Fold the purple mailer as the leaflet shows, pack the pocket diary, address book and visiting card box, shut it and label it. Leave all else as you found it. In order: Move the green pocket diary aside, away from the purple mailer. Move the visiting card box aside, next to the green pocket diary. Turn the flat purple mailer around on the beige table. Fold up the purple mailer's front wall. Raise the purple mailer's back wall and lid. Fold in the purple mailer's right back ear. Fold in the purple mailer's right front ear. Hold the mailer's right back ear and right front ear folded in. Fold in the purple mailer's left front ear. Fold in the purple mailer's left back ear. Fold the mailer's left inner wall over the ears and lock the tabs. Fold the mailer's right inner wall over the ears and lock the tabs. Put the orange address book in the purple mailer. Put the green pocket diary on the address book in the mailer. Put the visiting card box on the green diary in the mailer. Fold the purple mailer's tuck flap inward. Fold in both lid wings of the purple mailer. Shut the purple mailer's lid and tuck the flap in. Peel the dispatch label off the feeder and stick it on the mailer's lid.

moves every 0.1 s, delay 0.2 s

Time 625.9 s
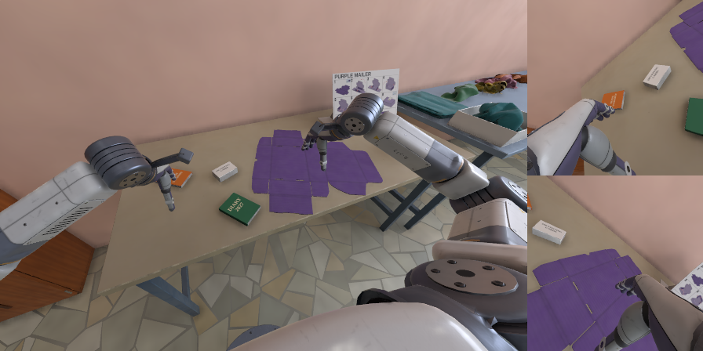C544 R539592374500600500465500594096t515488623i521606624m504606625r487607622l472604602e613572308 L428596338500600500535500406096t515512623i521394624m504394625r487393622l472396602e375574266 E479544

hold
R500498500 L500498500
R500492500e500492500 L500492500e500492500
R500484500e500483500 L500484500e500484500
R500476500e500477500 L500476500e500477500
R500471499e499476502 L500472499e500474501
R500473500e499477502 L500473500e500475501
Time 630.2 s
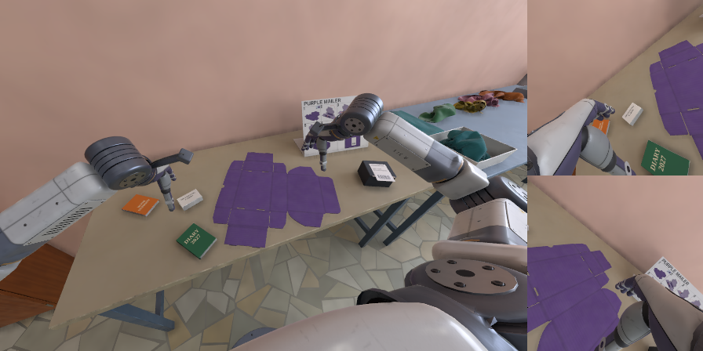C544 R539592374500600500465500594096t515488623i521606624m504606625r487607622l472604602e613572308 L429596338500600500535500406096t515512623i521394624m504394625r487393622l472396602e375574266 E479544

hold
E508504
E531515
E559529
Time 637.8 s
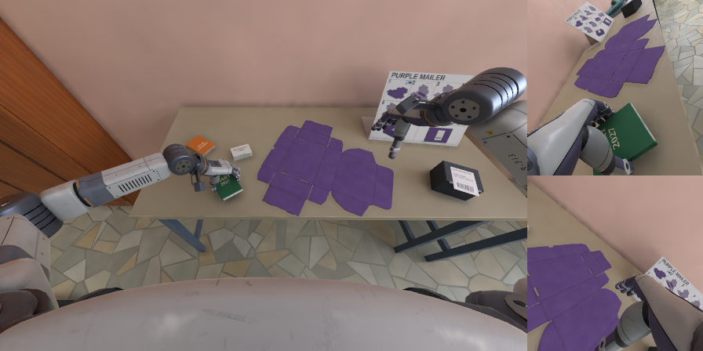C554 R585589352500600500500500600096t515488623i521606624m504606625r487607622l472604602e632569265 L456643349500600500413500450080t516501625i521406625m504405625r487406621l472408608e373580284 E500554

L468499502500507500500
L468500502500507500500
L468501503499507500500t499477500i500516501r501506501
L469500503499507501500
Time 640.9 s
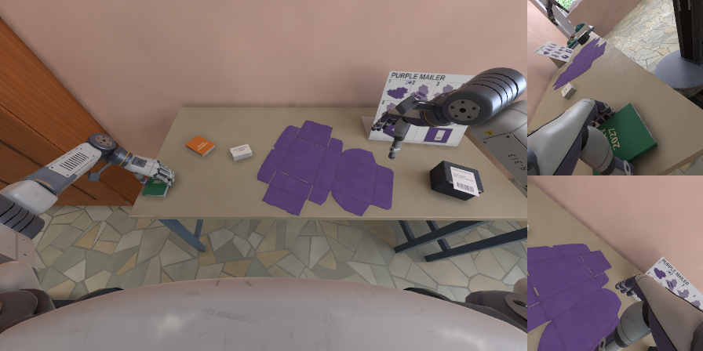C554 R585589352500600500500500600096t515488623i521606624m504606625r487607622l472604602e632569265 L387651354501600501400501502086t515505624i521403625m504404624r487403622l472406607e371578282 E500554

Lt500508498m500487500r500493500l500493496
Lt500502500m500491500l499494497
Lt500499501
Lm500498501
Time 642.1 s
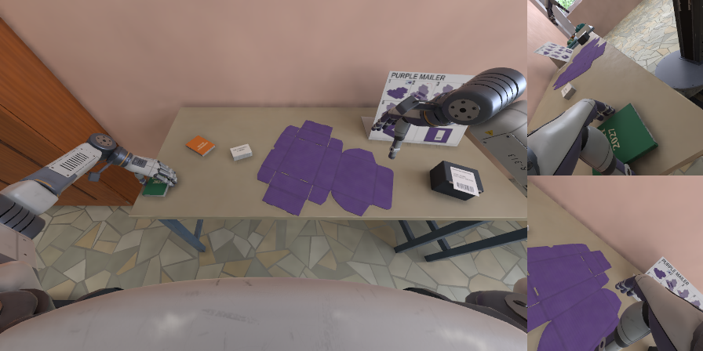C554 R585589352500600500500500600096t515488623i521606624m504606625r487607622l472604602e632569265 L387651354501600501400501502096t515512623i521394624m504389625r487393622l472396602e371578282 E500554

Lm500507501
Lm500507501
Lm500507501
Lm500507501
hold
Lm500507502
hold
hold
hold
hold
hold
hold
hold
Lm500505501
hold
hold
hold
hold
hold
Lm501504501
hold
hold
hold
Lm500504501
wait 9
Lm500503501
hold
hold
hold
hold
hold
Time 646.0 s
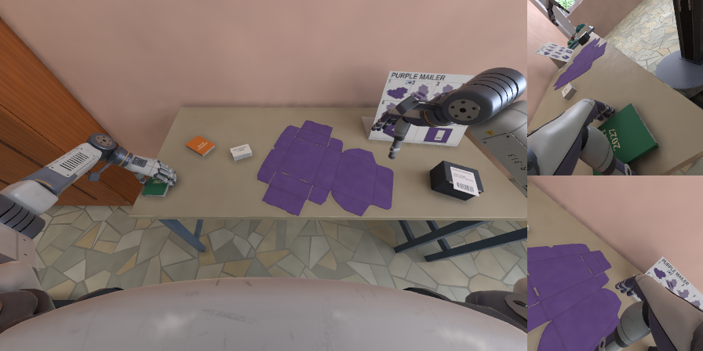C554 R585589352500600500500500600096t515488623i521606624m504606625r487607622l472604602e632569265 L387651354501600501400501502096t515512623i521394624m504394625r487393622l472396602e371578282 E500554

Lm500503500
hold
hold
hold
Lm500504501
hold
hold
hold
hold
Lm500504502
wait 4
L499490500t500496502i500503501m500505501r500502500l500502501
L500477500t500489502i500509501m500512500r500511500l501508504e492486496
L509463505t500490501m500509499e492482498
L520461509t500494501i500506500m500502499r500504500e496485503
L536467517m500501499r500502500l500501500e503491511
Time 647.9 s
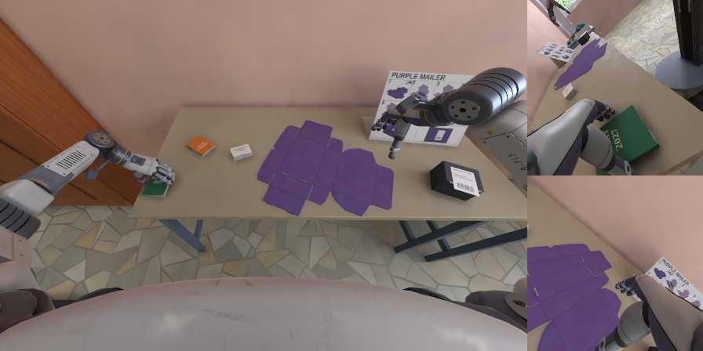C554 R585589352500600500500500600096t515488623i521606624m504606625r487607622l472604602e632569265 L387645354500600501400500502090t515507624i521401626m504402626r487400622l472401605e369574281 E500554

L547477523499498500500l500501500
L554487527499494500500t500501499
L553492527500490500500t500500499
L550494525501487500500t500501500i500502501l500499500
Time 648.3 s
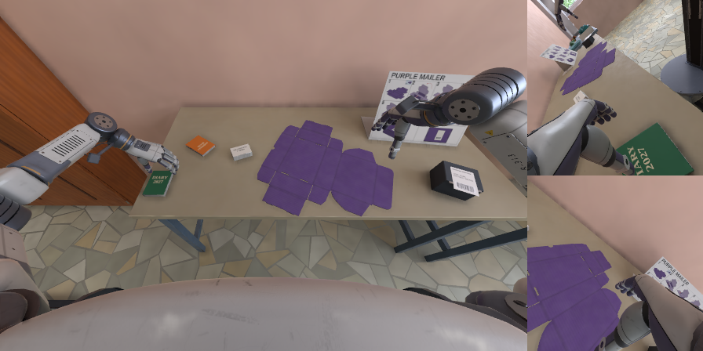C554 R585589352500600500500500600096t515488623i521606624m504606625r487607622l472604602e632569265 L402633361500600500400500500083t515502625i521405625m504405625r487404622l473404606e372572287 E500554

L545495522501484500500t500495501i500504501m500502501
L539497519500482499500t500498500i500502500m500501500
L533498517500482499500t500493500i500503500m500502500e506499508
L528498515500482500500t500489501i499505500m500503500
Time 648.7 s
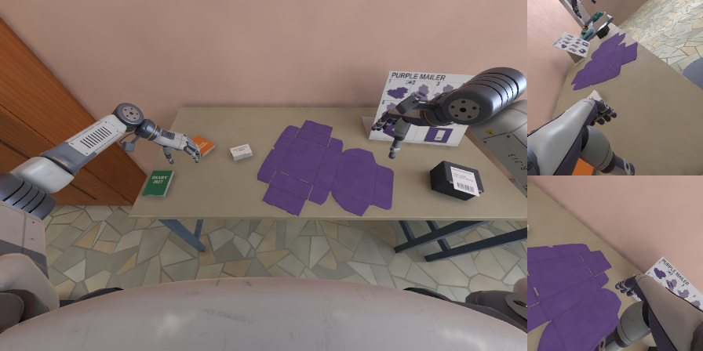C554 R585589352500600500500500600096t515488623i521606624m504606625r487607622l472604602e632569265 L421631371499600500402499481080t515501625i521407626m504406625r487404622l472403606e376574293 E500554

L526497514501483500500t500502499i500497499m500499500
L524498512501482500500t500506499m500498500
L522499511500482500500
L520499511500482500500i500498500
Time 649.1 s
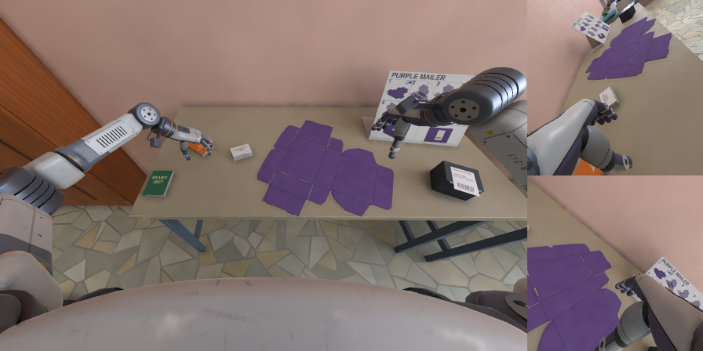C554 R585589352500600500500500600096t515488623i521606624m504606625r487607622l472604602e632569265 L432630377500600500409500458073t515496625i521408625m504407625r487404622l472403606e378573295 E500554

L520499511500482499500
L518499510501482499500
L518499509501482500500
L517499509500482500500
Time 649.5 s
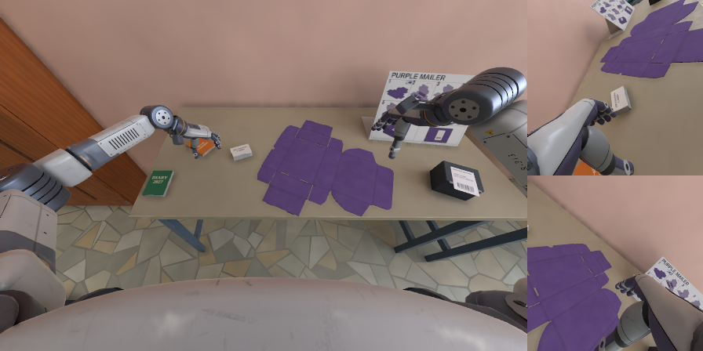C554 R585589352500600500500500600096t515488623i521606624m504606625r487607622l472604602e632569265 L440630381500600500422500437081t515501624i521405625m504405625r487404622l472403606e380573297 E500554

L517500509500482500500
L516499509500482500500e509497510
L516500509500482500500
L515499509500482500500
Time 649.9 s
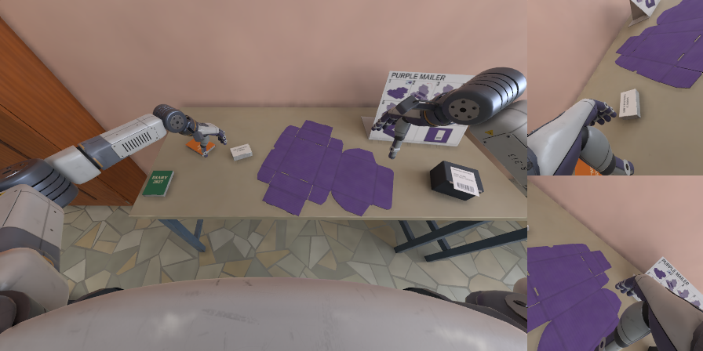C554 R585589352500600500500500600096t515488623i521606624m504606625r487607622l472604602e632569265 L447630385500600500440500420081t515501624i521405625m504405625r487404622l472403606e383573301 E500554

L515500508500482500500
L514499508500482500500
L515500508500482500500
L514500508500482500500
